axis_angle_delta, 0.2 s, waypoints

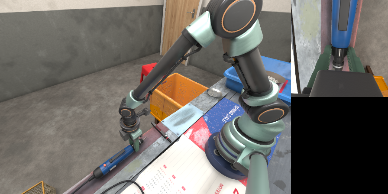R 273 285 766, -2 -2 -100, 100 2 -2, 28. Camera 46 407 1256, 59 -48 -65, -63 -78 0

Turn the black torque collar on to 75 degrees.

rotation: -0.73 0.69 0.03 1.8; gripper: 4.2
